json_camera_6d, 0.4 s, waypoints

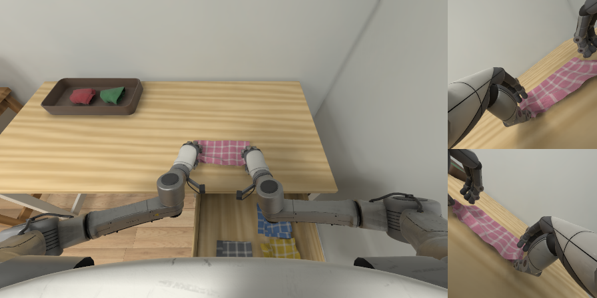R 90 49 765, -7 9 99, -13 -99 8, 27, tips 15 29 134, 25 72 135, 6 72 135, -11 72 132. L -107 30 771, 8 9 99, -14 99 -8, 26, tips 15 -30 134, 25 -72 135, 6 -72 135, -11 -72 131. Base. Head 0 56. Camera 1522, 0 -56 -83
{"right": {"position": [0.090, 0.049, 0.765], "rotation": [-0.988, 0.127, -0.084, -0.134, -0.987, 0.083], "gripper": 0.027, "thumb": [0.015, 0.029, 0.134], "index": [0.025, 0.072, 0.135], "middle": [0.006, 0.072, 0.135], "ring": [-0.011, 0.072, 0.132]}, "left": {"position": [-0.107, 0.030, 0.771], "rotation": [0.986, 0.136, -0.094, -0.144, 0.986, -0.079], "gripper": 0.026, "thumb": [0.015, -0.030, 0.134], "index": [0.025, -0.072, 0.135], "middle": [0.006, -0.072, 0.135], "ring": [-0.011, -0.072, 0.131]}, "base": [0.000, 0.000, 0.000], "head": [0.001, 0.976]}

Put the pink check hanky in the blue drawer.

{"right": {"position": [0.101, 0.060, 0.742], "rotation": [-0.987, 0.136, -0.085, -0.148, -0.977, 0.154], "gripper": 0.027, "thumb": [0.015, 0.029, 0.134], "index": [0.025, 0.072, 0.135], "middle": [0.006, 0.072, 0.135], "ring": [-0.011, 0.073, 0.132]}, "left": {"position": [-0.115, 0.040, 0.749], "rotation": [0.969, 0.206, -0.139, -0.225, 0.964, -0.141], "gripper": 0.026, "thumb": [0.015, -0.029, 0.134], "index": [0.025, -0.072, 0.136], "middle": [0.007, -0.073, 0.135], "ring": [-0.011, -0.072, 0.131]}, "base": [0.000, 0.000, 0.000], "head": [0.001, 0.976]}
